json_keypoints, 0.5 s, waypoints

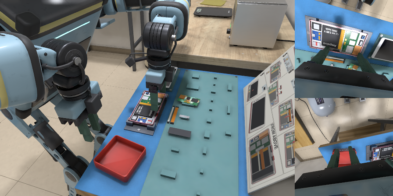R 376 -208 69, 9 2 -100, -15 99 0, 29. L 459 24 40, -1 0 -100, -14 99 0, 87. Base. Camera 689 -484 468, -37 70 -61, 89 45 -4
{"right": {"points": [365.3, -210.2, 188.8, 379.7, -232.5, 69.3, 372.5, -184.1, 69.4]}, "left": {"points": [459.8, 24.5, 160.0, 451.3, 77.5, 40.0, 466.9, -28.8, 40.1]}, "base": [0.0, 0.0, 0.000]}

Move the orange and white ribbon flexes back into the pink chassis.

{"right": {"points": [365.4, -210.4, 188.7, 379.8, -232.9, 69.1, 372.5, -183.9, 69.2]}, "left": {"points": [518.3, 8.8, 150.7, 509.3, 63.2, 30.7, 526.2, -45.9, 30.8]}}
